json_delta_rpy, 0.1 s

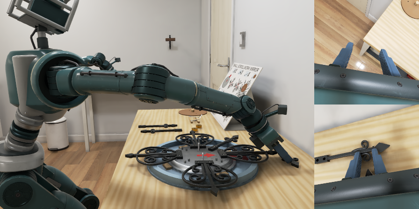R 609 -600 816, 56 -34 -75, -52 -85 0, 25. L 473 324 946, 64 -6 -77, -9 -100 0, 59. Base. Camera -101 -1068 1148, 48 85 -20, 87 -50 -3

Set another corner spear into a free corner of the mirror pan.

{"right": {"position": {"x": 0.0, "y": 0.1, "z": 0.0}, "rotation": {"roll": -0.1, "pitch": -0.1, "yaw": -0.5}, "grip": 0.00}}
